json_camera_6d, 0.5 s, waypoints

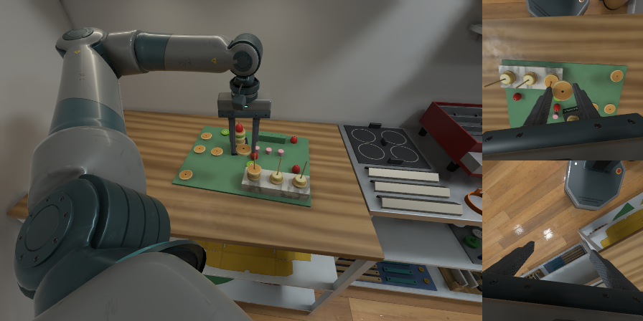R 464 230 251, 0 72 69, -68 -51 53, 128. L 7 -37 621, 0 72 70, -100 -1 0, 47. Base. Head 47 44. Camera 579, 0 -72 -70
{"right": {"position": [0.464, 0.230, 0.251], "rotation": [-0.731, 0.475, -0.490, -0.682, -0.507, 0.527], "gripper": 0.128}, "left": {"position": [0.007, -0.037, 0.621], "rotation": [-0.008, 0.697, -0.717, -1.000, -0.008, 0.003], "gripper": 0.047}, "base": [0.000, 0.000, 0.000], "head": [0.820, 0.768]}

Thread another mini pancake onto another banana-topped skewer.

{"right": {"position": [0.465, 0.230, 0.251], "rotation": [-0.731, 0.475, -0.489, -0.682, -0.508, 0.526], "gripper": 0.128}, "left": {"position": [0.120, -0.028, 0.606], "rotation": [-0.009, 0.694, -0.720, -1.000, -0.007, 0.006], "gripper": 0.045}, "base": [0.000, 0.000, 0.000], "head": [0.819, 0.768]}
